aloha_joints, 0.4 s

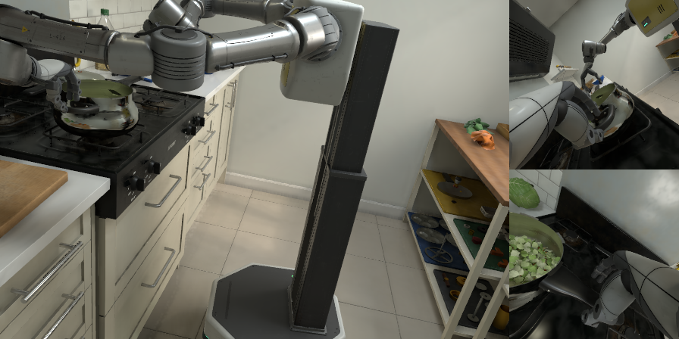R joints 80 43 -82 122 46 -87 107, 616 -30 1078, 1 5 -100, 99 -12 0, 67, tips 12 11 134, 24 95 136, 7 92 135, -11 92 131. L joints 60 60 -50 60 146 -89 -88, 659 316 1072, -6 -50 -87, 11 86 -50, 26, tips 15 -30 134, 26 -72 135, 7 -72 135, -11 -44 71. Torso joints 812. Base. Camera 215 1317 1408, -3 -91 -40, -99 -3 15
[1.044, 1.041, -0.864, 1.046, 2.540, -1.546, -1.535, 0.25, 0.015, -0.030, 0.134, 0.026, -0.072, 0.135, 0.007, -0.072, 0.135, -0.011, -0.044, 0.071, 1.401, 0.750, -1.436, 2.125, 0.800, -1.521, 1.869, 0.64, 0.012, 0.011, 0.134, 0.024, 0.095, 0.136, 0.007, 0.092, 0.135, -0.011, 0.092, 0.131, 0.812, 0.000, 0.000, 0.000]

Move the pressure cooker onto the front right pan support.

[1.017, 1.021, -0.864, 1.064, 2.526, -1.511, -1.543, 0.25, 0.015, -0.029, 0.134, 0.026, -0.072, 0.135, 0.007, -0.072, 0.135, -0.011, -0.043, 0.070, 1.370, 0.738, -1.454, 2.113, 0.757, -1.510, 1.876, 0.48, 0.013, 0.018, 0.134, 0.024, 0.084, 0.136, 0.007, 0.082, 0.135, -0.011, 0.083, 0.131, 0.812, 0.000, 0.000, 0.000]
